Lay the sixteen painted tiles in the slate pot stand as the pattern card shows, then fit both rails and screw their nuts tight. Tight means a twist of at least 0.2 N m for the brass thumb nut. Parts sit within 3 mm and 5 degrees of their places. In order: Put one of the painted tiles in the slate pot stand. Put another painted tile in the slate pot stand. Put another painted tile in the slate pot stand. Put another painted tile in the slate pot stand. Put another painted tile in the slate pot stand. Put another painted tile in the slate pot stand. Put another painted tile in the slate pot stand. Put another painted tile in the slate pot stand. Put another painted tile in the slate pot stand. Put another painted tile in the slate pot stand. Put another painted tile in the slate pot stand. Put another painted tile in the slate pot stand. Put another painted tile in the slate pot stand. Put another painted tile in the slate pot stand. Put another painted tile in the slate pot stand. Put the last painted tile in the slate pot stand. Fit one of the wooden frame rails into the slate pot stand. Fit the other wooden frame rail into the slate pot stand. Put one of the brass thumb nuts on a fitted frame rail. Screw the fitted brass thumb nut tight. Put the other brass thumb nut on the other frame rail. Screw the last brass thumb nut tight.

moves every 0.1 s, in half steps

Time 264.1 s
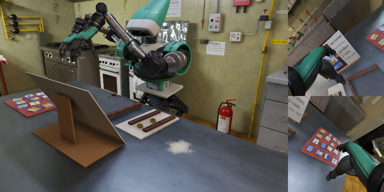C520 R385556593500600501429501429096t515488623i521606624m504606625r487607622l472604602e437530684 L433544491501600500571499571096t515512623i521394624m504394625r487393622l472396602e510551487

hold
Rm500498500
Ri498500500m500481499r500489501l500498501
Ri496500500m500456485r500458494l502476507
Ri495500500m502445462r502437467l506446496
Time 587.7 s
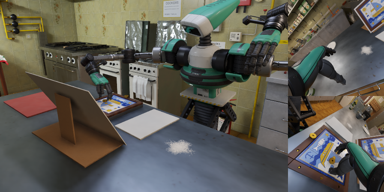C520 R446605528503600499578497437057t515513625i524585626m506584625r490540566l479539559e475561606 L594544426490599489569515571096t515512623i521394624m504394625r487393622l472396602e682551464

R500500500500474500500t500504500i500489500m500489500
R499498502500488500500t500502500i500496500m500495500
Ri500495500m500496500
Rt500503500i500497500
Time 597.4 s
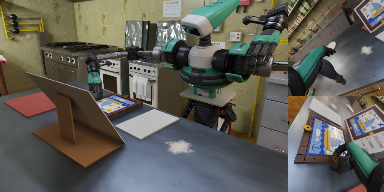C520 R435608542501600499545499411034t515522625i524571625m507572625r490540566l479539560e480559620 L594544426490599489569515571096t515512623i521394624m504394625r487393622l472396602e682551464

R499500498501386498500
R501498498502394499500
R502498499502410499500e478496402
R502498501502440499500
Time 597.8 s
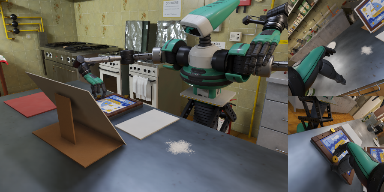C520 R435608542503600499592497460034t515522625i524571625m507572625r490540566l479539560e473561597 L594544426490599489569515571096t515512623i521394624m504394625r487393622l472396602e682551464

hold
R499500502
R500498500502500501500
hold
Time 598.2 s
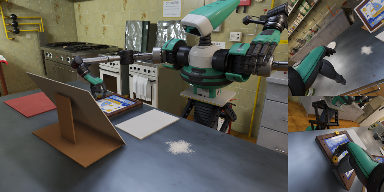C520 R435608542503600500597497478034t515522625i524571625m507572625r490540566l479539560e473561593 L594544426490599489569515571096t515512623i521394624m504394625r487393622l472396602e682551464

hold
R502500501500504500500t500505500i500496500m500496500
R502500499500508500500t500506500i500495500m500495500
R502500499500516500500i500495500m500495500
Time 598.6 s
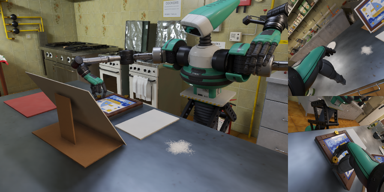C520 R435608542503600501597497476030t515524625i524569625m507570626r490540566l479539560e473561594 L594544426490599489569515571096t515512623i521394624m504394625r487393622l472396602e682551464

R502500501500526500500t500505500i500495500m500494500
R501500502500548500500t500502500i500495500m500494500
R501498502500570500500t501505499i500498500m500498499
R503498505499590502500t502519493i499493497m499493496r500500498l500500498
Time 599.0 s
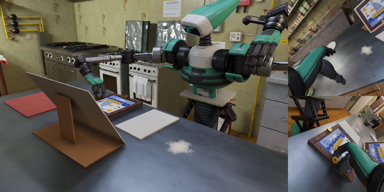C520 R435608542503600501583498444021t514528625i524563626m507564626r490540566l479539560e475561605 L594544426490599489569515571096t515512623i521394624m504394625r487393622l472396602e682551464

R503498503499604502500t504531487i498488495m499487493r500500497
R504498501498612499500t505530487i498487495m499486493l501500497
R504496499498610501500t505530487i498486495m499485493r500500497
R505496497498604501500t506531487i497485495m499484493r500500497l501501497
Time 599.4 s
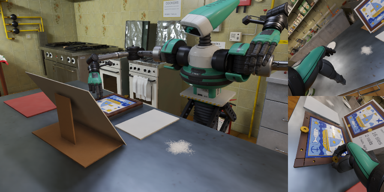C520 R435609542501600500518500402017t514532623i524563625m506564625r490540563l479539557e484558626 L594544426490599489569515571096t515512623i521394624m504394625r487393622l472396602e682551464

R505496497498596501500t505530487
R503496497498590501500t505529488i497487495m500486494r500500497l500500498
R503496497498588501500t505526489i498487495m501487494l500500498
R503498497499586502500t505524491i499489496m501488495r500501497l500500498
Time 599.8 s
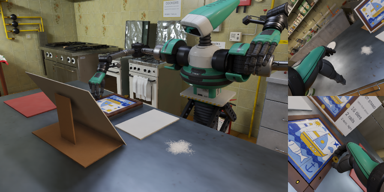C520 R436609542500600500451500413017t514532624i523563625m505564625r490540559l479540554e491554635 L594544426490599489569515571096t515512623i521394624m504394625r487393622l472396602e682551464

R504498495500588500500t504523491m501489495l500501498
R504498495499590502500t504522491
R502498494501598502500t505522492i498490497r500501498l500501499
R500496494501606502500t505521492l500501499
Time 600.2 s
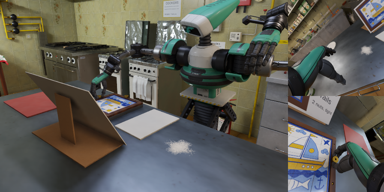C520 R436609542499600500407499463017t513532623i524563625m507565625r490541557l479541552e488556632 L594544426490599489569515571096t515512623i521394624m504394625r487393622l472396602e682551464

R500496494499612502500t505522491i498489496m499487494r499501499e444524418
R500496494499612502500
R499496496504602501500t505523491i498487495m499486494r499502499
R499496498504586501500t506526490
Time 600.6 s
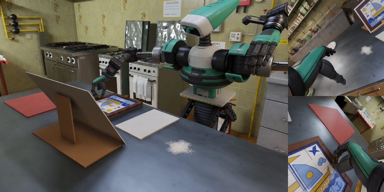C520 R435608541498600501409498541017t513532623i524563625m506564625r490542556l478541551e478561614 L594544426490599489569515571096t515512623i521394624m504394625r487393622l472396602e682551464

R501496498502556501500t506527489i497487495m500485494
hold
hold
Rt504523491i498488496m499487495
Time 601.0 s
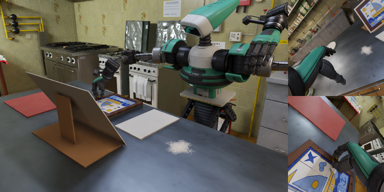C520 R436608541498600503421497562017t515532623i524563625m507564625r489543556l478541551e476563608 L594544426490599489569515571096t515512623i521394624m504394625r487393622l472396602e682551464

R501496498500494500500t501510497i499495499m499495498
R501496498500486500500t499500500i501500500m500501500
R500496500500474500500t500499500i500501500
R500496500500452500500t500498500i500501500m501501500
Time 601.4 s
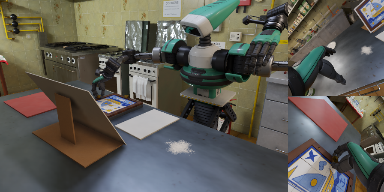C520 R435608541498600503415497553021t514530624i524565625m506566625r489543556l478541551e477562610 L594544426490599489569515571096t515512623i521394624m504394625r487393622l472396602e682551464

R502498501500428500500t500498500i500502500m500502500
R501500502500408500500t500495500i500504500m500504500r500500501
R501500502500396500500t500493500i500505500m500505499l500499504
R503500503498390499500r500498506l500499503
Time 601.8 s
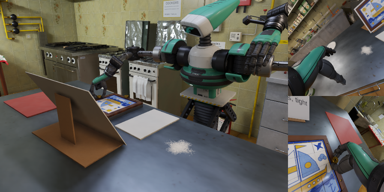C520 R435608541498600502400498492029t514525624i524569625m507570625r490543556l478541552e484559626 L594544426489599489569515571096t515512623i521394624m504394625r487393622l472396602e682551464

R501500504498390499500m500501500r500499504l501498506
R499500504498398499500t501499501r500498506l501499504
R499500504498406499500r500499505l500500503
R497498503498412499500i500501500r500498503l500500502
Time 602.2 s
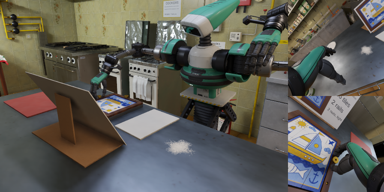C520 R436609542499600501434500425034t515522624i524570625m507572625r490541563l478539558e491555635 L594544426489599489569515571096t515512623i521394624m504394625r487393622l472396602e682551464

R497498503498414499500r500500502
R498500501499412498500r500500502
R498502501499406498500l501500501
R498500499499400498500
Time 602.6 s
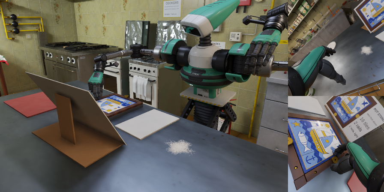C520 R436608542500600500486500401034t515522625i524571625m507571625r490540566l478539559e487557631 L594544426489599489569515571096t515512623i521394624m504394625r487393622l472396602e682551464

R498500499499394498500e449518423
R499500498501390498500
R499498498501388498500
R502502501502390499500
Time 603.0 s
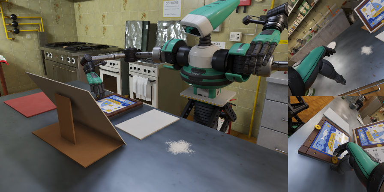C520 R435608542502600499569498427034t515522625i524571625m507571625r490540566l479539559e477561612 L594544426490599489569515571096t515512623i521394624m504394625r487393622l472396602e682551464

R500500500502402499500e470500394
R501498498502418499500
R502498501502452499500
R501500502504482499500
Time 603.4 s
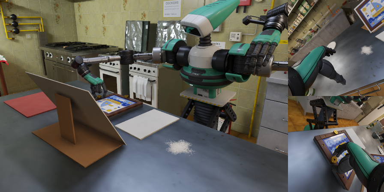C520 R435608541503600499597497476034t515522625i524571625m507571625r490540566l479539559e473561594 L594544426490599489569515571096t515512623i521394624m504394625r487393622l472396602e682551464

hold
hold
hold
hold
R500498500500504500500t500506500i500495500m500495500
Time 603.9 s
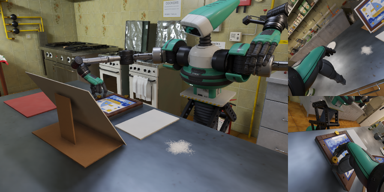C520 R435608542503600501597497478034t515522625i524571625m507571625r490540566l479539559e473561593 L594544426490599489569515571096t515512623i521394624m504394625r487393622l472396602e682551464

R499498502498508499500i500490500m500490500
R499498504498516499500t500506499i500493500m500495500
R501498504500526500500t500505500i500495500m500495500
R501500504500548500500t501507498i499497499m499497498r500500499
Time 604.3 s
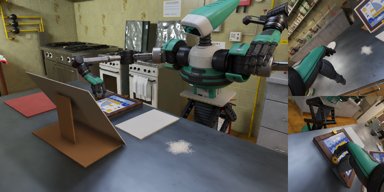C520 R435608542503600500594497466022t515528624i524564625m507565626r490540566l479539559e473561597 L594544426490599489569515571096t515512623i521394624m504394625r487393622l472396602e682551464

R501500502500572500500t502521493i498490497m499488495r500500497l500500498
R501500502500592500500t504534485i497484494m499482492
R501498502499604502500t505534485i497483494m499482492r500500497l501500497
R504498501499610502500m499482492r500500497
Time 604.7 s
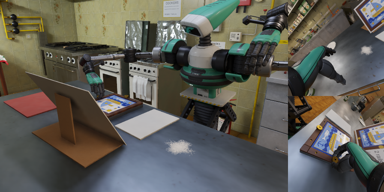C520 R435608542502600500556499417017t514532623i524563625m506564625r490540564l479539557e479561616 L594544426490599489569515571096t515512623i521394624m504394625r487393622l472396602e682551464

R504498501498612499500t505531487l501501498
R502498501498604499500t504529488i498485495m500484493r500500497l500500498
R502498499498596501500t504526489i498487495m500486494l500500498
R502498499498592501500t504523491i498488496m500488495r500501497l500500498
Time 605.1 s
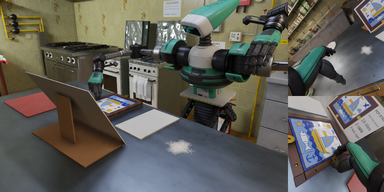C520 R436608542501600499482500402017t514531624i524562625m507564625r490540560l479540555e489556633 L594544426490599489569515571096t515512623i521394624m504394625r487393622l472396602e682551464

R502498499498588499500t504520493i498490497m499489496r500501497l500501498
R502500499500586500500t504517494i498492497m499489496l500501498
R503500497502588501500t503516495r500501498l500501498
R501498496502590501500t503515495m500489496
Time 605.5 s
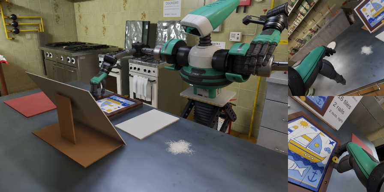C520 R436608542500600500426500433017t514531624i524563625m506565625r490541557l478541552e491555635 L594544426490599489569515571096t515512623i521394624m504394625r487393622l472396602e682551464

R499498496499598502500t503517494i498490497m500488495r500501499l500501499
R499498498499608502500t504521493i498489497m500487495r500501499
R499498498502612501500t504524491i498488496m499486494e445522422
R499498498502610501500r499501499
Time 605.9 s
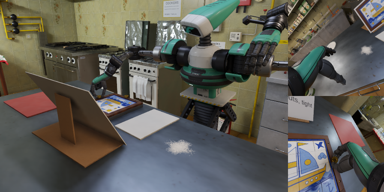C520 R435608542499600499400499493017t514531624i524562625m507564625r490542556l478542551e483559624 L594544426490599489569515571096t515512623i521394624m504394625r487393622l472396602e682551464

R499498498504602501500
R498498499504588501500
R500498500502556501500
R500498500502524501500t504523492i498490497m500488495
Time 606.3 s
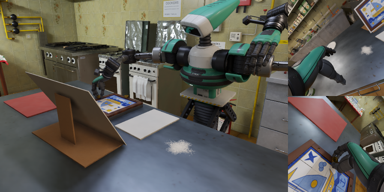C520 R435608541498600502420497560017t514531624i524562625m506563625r489543556l478542551e476562609 L594544426490599489569515571096t515512623i521394624m504394625r487393622l472396602e682551464

hold
Rt504522492
Rt504521493m500489495
Rt503520494i498491497
Rt503519494m500489496
R500496500m500490496
Rt503518494
